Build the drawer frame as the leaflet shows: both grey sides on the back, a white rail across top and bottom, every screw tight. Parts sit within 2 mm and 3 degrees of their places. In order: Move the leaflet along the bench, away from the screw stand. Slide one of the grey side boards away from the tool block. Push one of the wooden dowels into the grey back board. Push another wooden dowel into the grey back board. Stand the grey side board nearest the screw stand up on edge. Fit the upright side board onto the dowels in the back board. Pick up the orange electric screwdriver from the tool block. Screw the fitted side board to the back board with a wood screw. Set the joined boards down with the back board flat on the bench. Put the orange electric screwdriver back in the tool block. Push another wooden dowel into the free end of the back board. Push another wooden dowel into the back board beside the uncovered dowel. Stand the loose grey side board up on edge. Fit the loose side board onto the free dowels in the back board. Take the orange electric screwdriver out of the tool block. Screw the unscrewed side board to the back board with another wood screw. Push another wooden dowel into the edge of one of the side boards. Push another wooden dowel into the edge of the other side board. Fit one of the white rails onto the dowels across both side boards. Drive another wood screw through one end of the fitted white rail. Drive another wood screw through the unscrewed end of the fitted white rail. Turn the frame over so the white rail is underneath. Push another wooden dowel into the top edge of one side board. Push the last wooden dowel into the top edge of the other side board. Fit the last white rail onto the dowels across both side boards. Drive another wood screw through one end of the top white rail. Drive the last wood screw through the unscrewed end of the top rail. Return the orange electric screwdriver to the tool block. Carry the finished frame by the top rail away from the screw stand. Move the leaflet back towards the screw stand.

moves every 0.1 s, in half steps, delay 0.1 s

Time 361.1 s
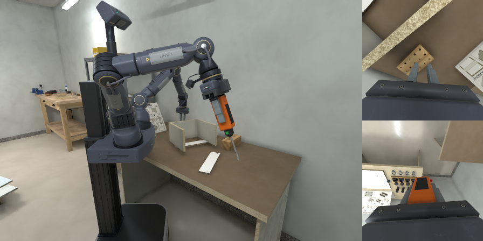C516 R538543392531593479554501584042e442503405 L502622654497600507405495531022e486505601

L476556524491512498500
L488528511496506499500
hold
L498500500
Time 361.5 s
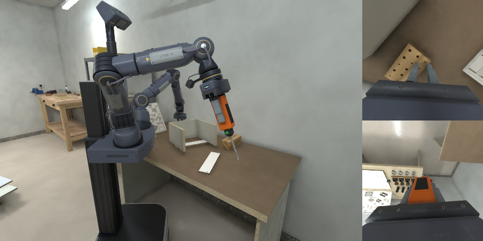C516 R538543393531593479554501584042e442503405 L498635659500600500408500539022e485514614

hold
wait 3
L497498503
hold
hold
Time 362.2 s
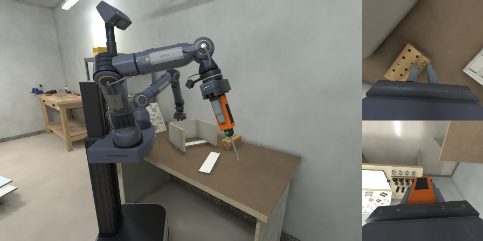C516 R538543392531593479554501584042e442503405 L497635659500600500408500539022e485514614

hold
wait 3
L495516503
L491532506
L491536506
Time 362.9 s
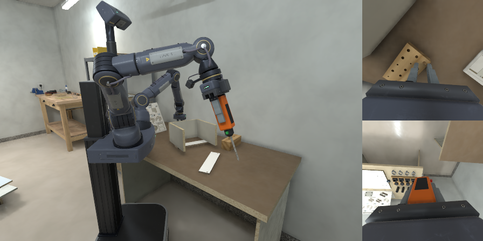C516 R538543392531593479554501584042e442503405 L497637660500600500408500539022e485514615

L497530503500500498500
L498518500
hold
L498500498
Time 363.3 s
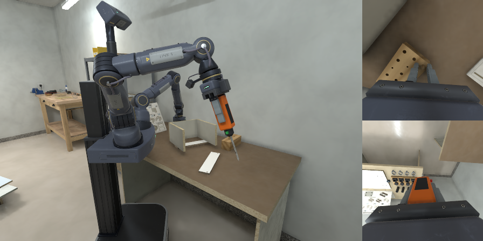C516 R538543392531593479554501584042e442503405 L496643660500600500408500539022e485519618

L498500500500500500478
L498500500
hold
hold
hold
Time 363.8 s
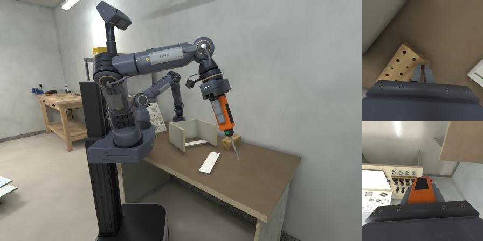C516 R538543392531593479554501584042e442503405 L496643660500600500408500539006e486519618

hold
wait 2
L498470500
L498438498
L497410488
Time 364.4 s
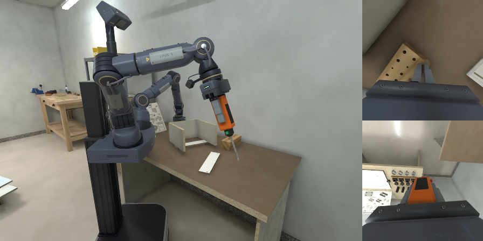C516 R538543393531593479554501584042e442503405 L496641660500600500408500539006e485518618

L496398474
L496388454498500498500e466418438
L496386435496500499500
L495396419496500499500
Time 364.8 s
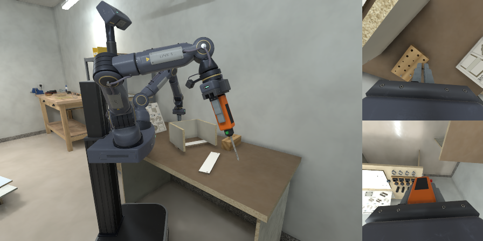C516 R538543392531593478554501584042e442503405 L496620655501600500408501539006e479502608

L494406405496500501500
L493420391496500501500
L493434381494500499500
L493452373
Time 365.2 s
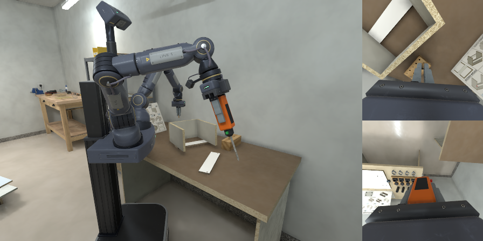C516 R538543392531593478554501584042e442503405 L496600636502600497408503539006e465485592

L492466369496500499500
L492480367496500499500e437474463
L492494367496500499500
L493512371496500499500
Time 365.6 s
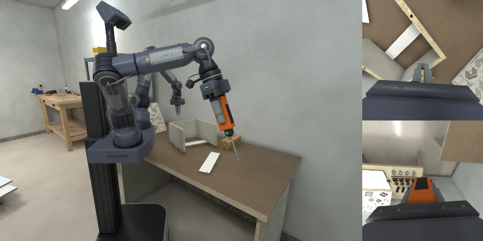C516 R538543392531593479554501584042e443503405 L494592608503600494408505539006e448476583

L494526385496500499500
L495530409
L496524442
L496514472496500499500
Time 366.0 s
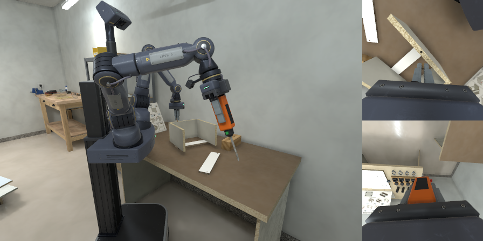C516 R538543392531593479554501584042e443503405 L494597584503600493408506539006e447475574

hold
hold
hold
hold
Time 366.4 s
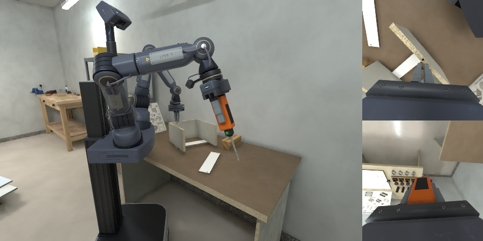C516 R538543392531593479554501584042e442503405 L493599580504600491408507538006e449475574

hold
hold
L497508497
L494516491
L494520491
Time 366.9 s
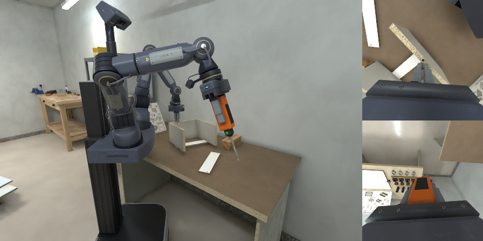C516 R538543392531593479554501584042e442503405 L493600580504600491408507538006e449476573

L497518495
L498518500
L498518502
L498520502
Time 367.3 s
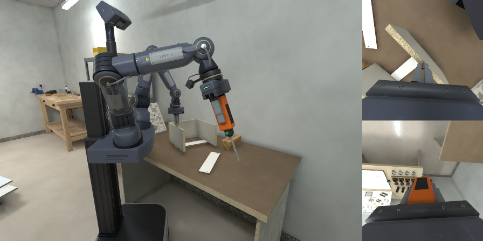C516 R538543392531593479554501584042e442503405 L493604578503600491408507538006e454477573

L498520502
L497518503
L497514503
hold
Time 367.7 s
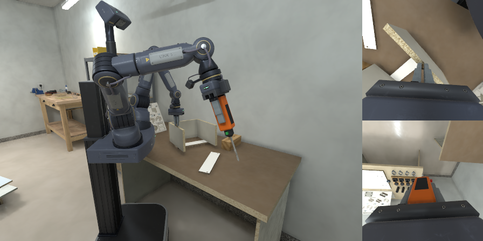C516 R538543392531593479554501584042e443503405 L493606578504599491408507538006e457478573

hold
L498504502
L498500500502500500510
L498498500
hold
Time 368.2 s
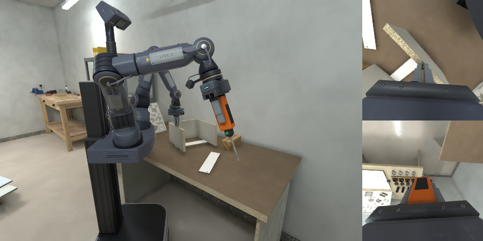C516 R538543392531593479554501584042e443503405 L493606578504600491408507538006e456478573

hold
L497496503
L497480505
L497468505
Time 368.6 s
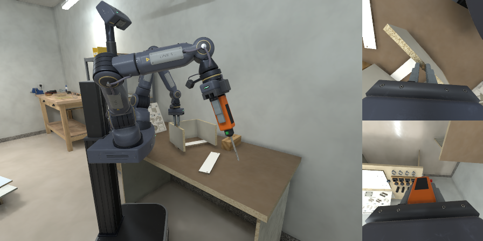C516 R538543392531593479554501584042e442503405 L493605578504600492408507539016e456478572

L497474505
hold
hold
L498500502500500500484
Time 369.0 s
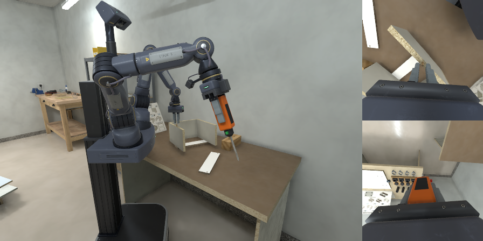C516 R538543392531593479554501584042e442503405 L493601579504600491408507539016e450476573

hold
hold
hold
hold
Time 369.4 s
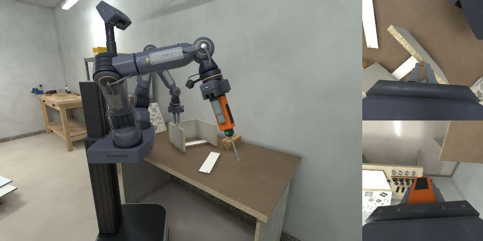C516 R538543392531593479554501584042e442503405 L493601579504600492408507539009e451476573

hold
L498502502
L500510500
L498520500
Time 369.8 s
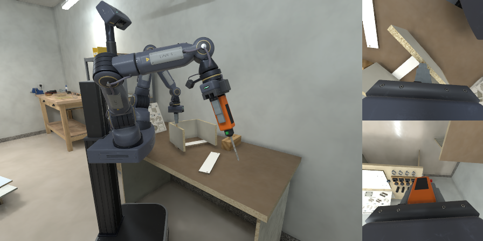C516 R538543392531593479554501584042e442503405 L493601579504600492408507539000e451476573

L497526503
L495534503
L495540505
L493542506500500502500
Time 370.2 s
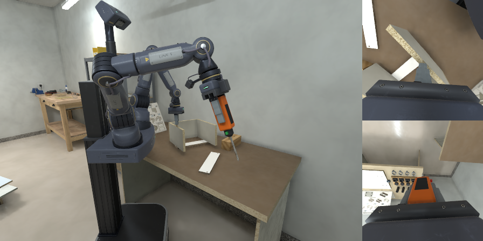C516 R538543392531593479554501584042e443502405 L493604578505599491408508539000e455477573

L493538508
hold
hold
hold
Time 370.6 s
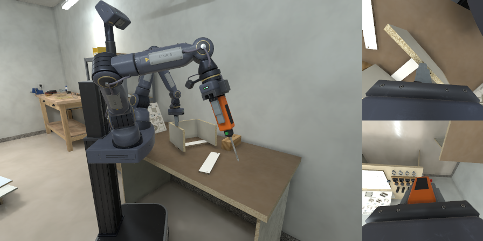C516 R538543392531593479554501584042e443502405 L493606578505599490408508539000e457478574

hold
L491504508
L492478512503500503522
L497456525
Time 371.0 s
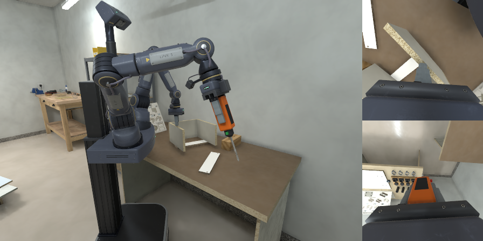C516 R538543393531593479554501584042e443503405 L493605579504599490408507539000e456478574

L504446546
L513468581504500501500
L522494612
L523510624502500502500
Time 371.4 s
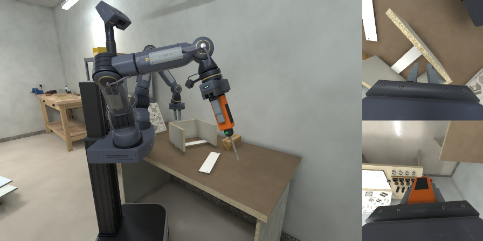C516 R538543392531593479554501584042e443503405 L495597592503600492408506539022e449476577

L521514626504500501500
L522520628
L521524624504500501500e572540538
L520532622e573548544
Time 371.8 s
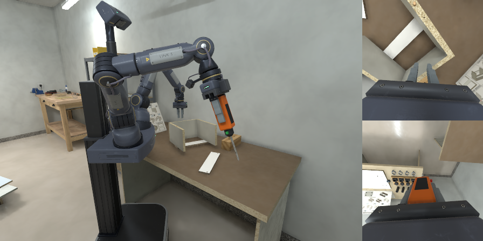C516 R538543392531593479554501584042e442503405 L500601618502600494408504539022e461481585

L522538622504500501500
L521548618
L519556615504500499500
L517568607504500499500
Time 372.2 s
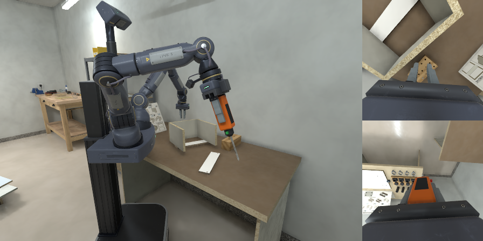C516 R538543392531593479554501584042e442503405 L505610643501600496408502539022e475493596

L518578601504500501500
L515586587504500501500
L511586571
L509568549504498499500
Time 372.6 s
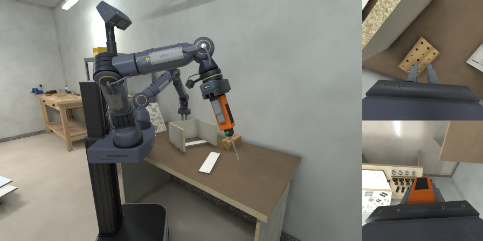C516 R538543392531593479554501584042e442503405 L508626662500600498408500540022e485511611

L505548534
L503524516
hold
hold
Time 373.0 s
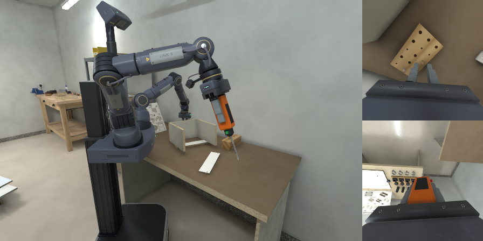C516 R538543393531593479554501584042e442503405 L509635668500600499408500539022e488522617

hold
hold
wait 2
L498516500
L496532501
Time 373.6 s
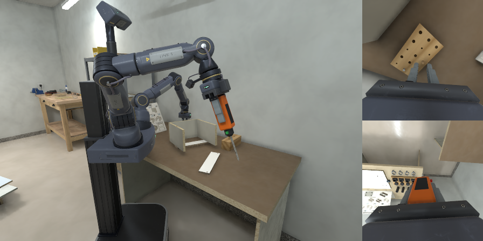C516 R538543392531593479554501584042e442503405 L509635668500600500408500539022e488521617

L496538501
L498528500
L498516500502500500500
hold
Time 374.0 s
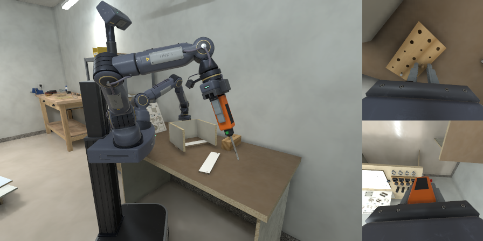C516 R538543393531593479554501584042e442503405 L509642668500600500408500539022e489526619

hold
L498498500500500498478
hold
L498500500500500500500
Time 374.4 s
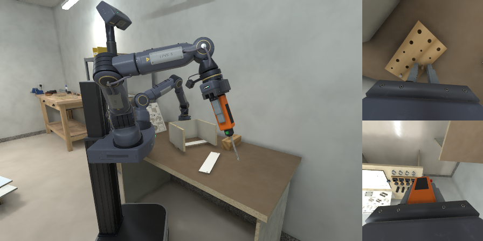C516 R538543392531593479554501584042e442503405 L509642668500600500408500539022e489526619

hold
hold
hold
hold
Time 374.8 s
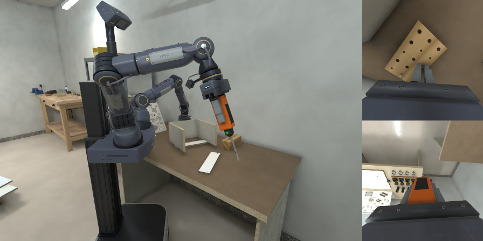C516 R538543392531593479554501584042e442503405 L509643668500600500408500539006e489527619

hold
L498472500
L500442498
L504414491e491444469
